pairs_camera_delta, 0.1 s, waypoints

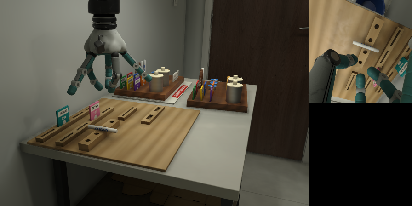R -127 -45 776, -2 94 33, -61 -27 75, 26, tips 0 -21 146, 112 -36 129, 12 17 146, -12 17 146, -111 -36 131. Base. Camera 1174, 1 -95 -33

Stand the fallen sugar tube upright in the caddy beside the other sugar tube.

position x=+9 y=+1 z=-2 rotation rx=+0.1 ry=-10.5 rz=-4.1 grip=-1 thumb thumb_x=+0 thumb_y=+0 thumb_z=+0 index index_x=+0 index_y=+0 index_z=+1 middle middle_x=+0 middle_y=+0 middle_z=+0 ring ring_x=+0 ring_y=-1 ring_z=+0 little little_x=-1 little_y=+0 little_z=-1 | base forward=+0 left=+1 turn_left=+0.0
